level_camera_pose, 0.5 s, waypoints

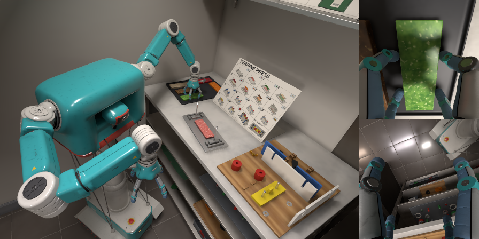R -68 649 447, 0 100 0, 56 0 83, 126, tips 0 -73 123, 72 0 123, 0 72 123, -72 0 123. L 140 813 1306, 0 100 0, 94 0 -34, 82, tips 0 48 123, 48 0 123, 0 -47 123, -48 0 123. Base. Camera 831, 4 62 78, 100 -6 0
R483662362500600500556500583126t500500500i500500500m500500500r500500500 L535703576500600500594500466082t500500500i500500500m500500500r500500500 B500500500

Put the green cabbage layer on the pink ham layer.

L535699576500600501594500467061t500494499i491500499m500509499r509500499
